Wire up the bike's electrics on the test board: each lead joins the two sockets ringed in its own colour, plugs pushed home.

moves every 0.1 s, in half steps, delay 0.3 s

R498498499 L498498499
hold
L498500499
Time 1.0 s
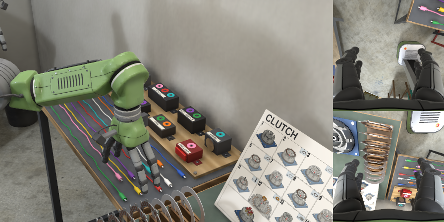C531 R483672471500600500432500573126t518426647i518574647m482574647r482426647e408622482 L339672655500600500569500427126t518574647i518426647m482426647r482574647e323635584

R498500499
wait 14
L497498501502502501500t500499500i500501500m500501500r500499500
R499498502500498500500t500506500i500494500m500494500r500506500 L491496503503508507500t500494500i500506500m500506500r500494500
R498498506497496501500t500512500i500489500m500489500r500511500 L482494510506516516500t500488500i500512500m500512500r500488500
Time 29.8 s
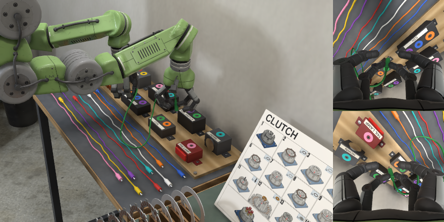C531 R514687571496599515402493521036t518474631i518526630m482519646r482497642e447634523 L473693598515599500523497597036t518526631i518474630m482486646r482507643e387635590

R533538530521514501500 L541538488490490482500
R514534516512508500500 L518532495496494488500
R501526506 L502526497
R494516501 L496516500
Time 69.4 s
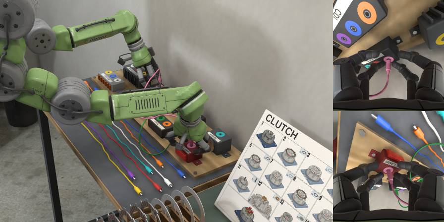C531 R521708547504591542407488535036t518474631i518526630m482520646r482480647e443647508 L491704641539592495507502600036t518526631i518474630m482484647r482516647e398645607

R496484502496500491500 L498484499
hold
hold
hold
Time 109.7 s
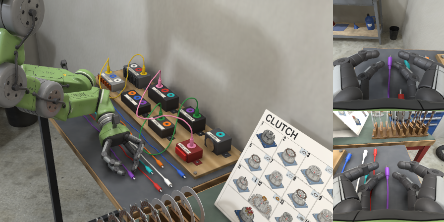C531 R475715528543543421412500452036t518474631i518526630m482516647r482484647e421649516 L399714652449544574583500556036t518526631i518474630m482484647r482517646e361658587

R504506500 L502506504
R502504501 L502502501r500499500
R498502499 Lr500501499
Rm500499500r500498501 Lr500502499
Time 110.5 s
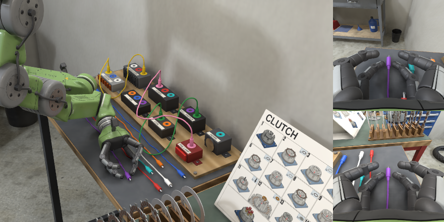C531 R474716526541540418411500455036t518474631i518526630m482516647r482484646e422650519 L397716652445540573580500560036t518526631i518474630m482484647r482516646e364659588

Lr500495501
Lm500504500r500483493
Lm500518492r500482492
hold
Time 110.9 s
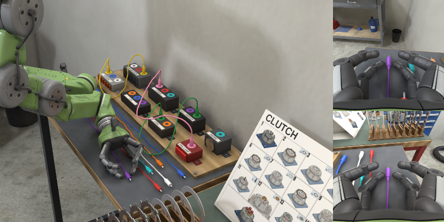C531 R474716526541540418411500455036t518474631i518526630m482516647r482484647e422650519 L397716652445540573580500560036t518526631i518474630m482484646r482518646e364659588

Lr500492497
Lm499515493r500491496
Lm499515494
Lm499514494
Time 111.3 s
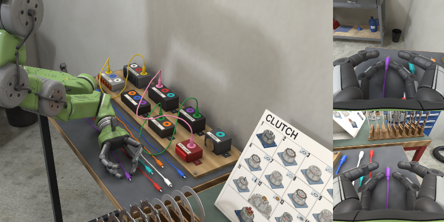C531 R474716526541540418411500455036t518474631i518526630m482516647r482484647e422650519 L397716652445540573580500560036t518526631i518474630m482486646r482508643e364659588

Lm499514494
Lm499514494
hold
hold
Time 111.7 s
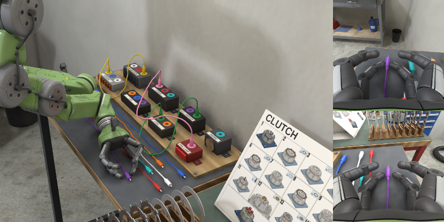C531 R474716526541540418411500455036t518474631i518526630m482516647r482484647e422650519 L397716652445540573580500560036t518526631i518474630m482487645r482509643e364659588

Rm500485495r500515495
Rm500482492r500518492
hold
Rr499514494
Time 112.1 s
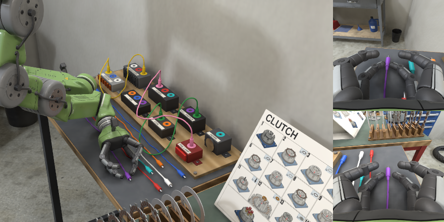C531 R474716526541540418411500455036t518474631i518526630m482516647r482484647e422650519 L397716652445540573580500560036t518526631i518474630m482487645r482509643e364659588

Rr499513494
Rr499513494
Rr499513494
Rr499513494
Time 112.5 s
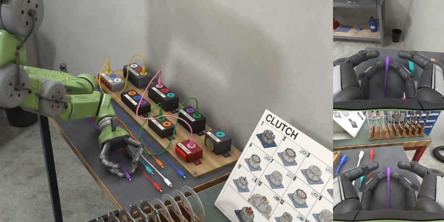C531 R475716526541540418411500455036t518474631i518526630m482510645r482488645e422650519 L397716652445540573580500560036t518526631i518474630m482487645r482509643e363659588

Rr499513494
hold
hold
R499492502502500501500 L501490498498500499500
R500478504505500503500 L504478498496500495500
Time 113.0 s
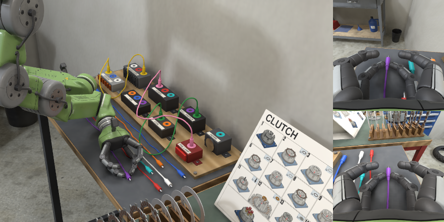C531 R475716526541540418411500455036t518474631i518526630m482510645r482488645e422650519 L397716652445540573580500560036t518526631i518474630m482487645r482509643e364659588

R502460511513500506500 L513460499489500491500
R506450516520500510500 L518450497484500488500
R509454520520500510500 L523452498482500487500
R510466518516500508500 L520464498483500489500
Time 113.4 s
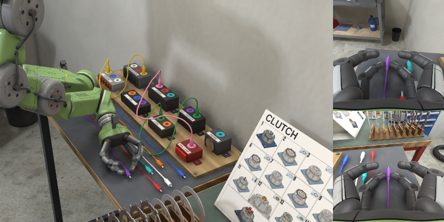C531 R475713527540543419411500455036t518474631i518526630m482510645r482488645e422649517 L398713652446544572580500560036t518526631i518474630m482487645r482509643e362658588

R507480511511500505500 L512480500
L504494500
hold
R498500499498500499500 L498500499501500498500
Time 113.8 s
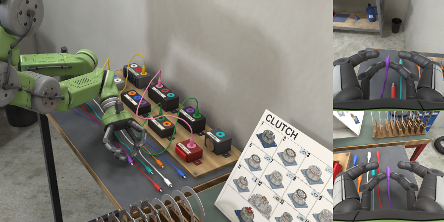C531 R477705532537557426411500455036t518474631i518526630m482510645r482488645e420644513 L403704652451557566580500559036t518526631i518474630m482487645r482509643e361655587

hold
hold
R502490504504502500500 L506494494498498496500
R506480513510504499500 L518486490495496492500
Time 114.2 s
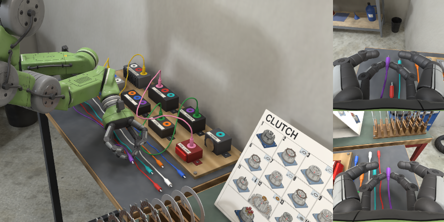C531 R477705532537557427411500455036t518474631i518526630m482510645r482488645e420644513 L403704652451557566580500559036t518526631i518474630m482487645r482509643e361655587

R513466525519510500500 L532476483491490485500
R518454535528514501500 L546466477484484476500
R525442547537518502500e512484510 L558462473479480470500
R530440554541520502500e516494515 L564460467476478466500
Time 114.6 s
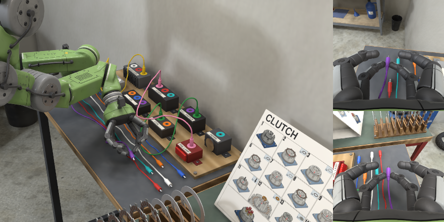C531 R478702534535561429410502457036t518474631i518526630m482510645r482488645e421643513 L406703650452561564579498561036t518526631i518474630m482487645r482509643e362654588

R531442560544520502500e522488521 L567462465476476463500e522480507
R531446563544520502500e527484524 L570466464477476462500
R532452565544520502500e529488525 L571468462476476463500e521484508
R534456569545520500500 L571470462474476462500
